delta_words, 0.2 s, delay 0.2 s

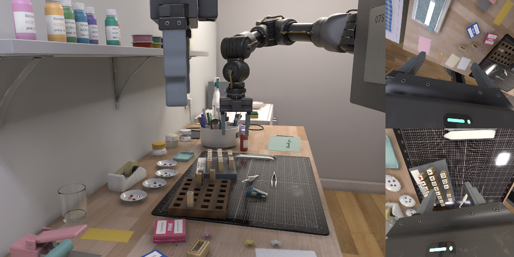R 144 254 1087, -1 100 0, 100 1 -6, 70. L -16 35 378, 0 100 0, 2 0 100, 110. Base. Camera 1106, 0 22 98, 100 2 0

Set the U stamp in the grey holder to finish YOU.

R right 29 up 26 near 29 tipright 1 open 40 L right 0 B500500500
